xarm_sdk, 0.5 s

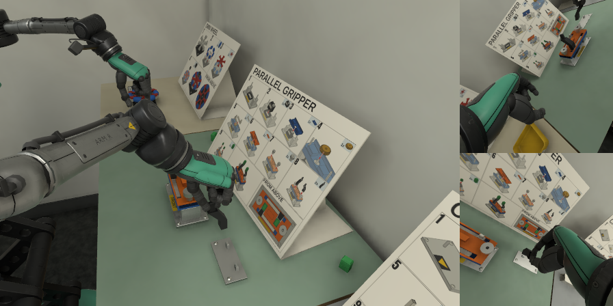R 517 -158 944, 4 0 -100, 100 1 4, 0, tips 15 34 124, 16 55 125, 7 44 68, -10 40 60, -21 40 54. L 415 262 982, 1 0 -100, -87 49 -1, 20, tips 15 -22 124, 15 -71 125, 6 -43 74, -9 -40 66, -21 -39 59. Base. Camera 406 -577 1342, 27 79 -55, 95 -31 2
right.set_servo_cartesian([517.2, -157.7, 944.0, 177.8, -0.1, 90.5])
right.set_gripper_position(0)
right.move_thumb(14.7, 34.4, 123.8)
right.move_index(16.2, 55.0, 125.4)
right.move_middle(6.6, 43.6, 67.6)
right.move_ring(-10.0, 40.2, 60.2)
right.move_little(-21.4, 39.9, 54.4)
left.set_servo_cartesian([415.5, 262.2, 982.1, -179.7, 0.2, -119.5])
left.set_gripper_position(174)
left.move_thumb(14.6, -22.4, 124.3)
left.move_index(15.3, -70.9, 125.4)
left.move_middle(6.4, -43.2, 74.3)
left.move_ring(-9.5, -40.1, 65.9)
left.move_little(-21.4, -39.0, 59.4)
base.move(0.0, 0.0, 0.0)

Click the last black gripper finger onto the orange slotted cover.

right.set_servo_cartesian([496.3, -54.4, 984.1, 179.8, 0.0, 90.5])
right.move_thumb(18.1, 60.1, 113.2)
right.move_index(21.3, 29.2, 112.5)
right.move_middle(6.6, 43.6, 63.7)
right.move_ring(-9.9, 41.3, 56.5)
right.move_little(-21.4, 40.9, 51.8)
left.set_servo_cartesian([415.6, 262.7, 982.1, -179.6, 0.1, -119.5])
left.set_gripper_position(171)
left.move_thumb(14.7, -22.3, 124.2)
left.move_index(15.2, -71.0, 125.4)
left.move_middle(6.4, -43.2, 73.7)
left.move_ring(-9.4, -40.1, 65.1)
left.move_little(-21.3, -39.0, 59.5)
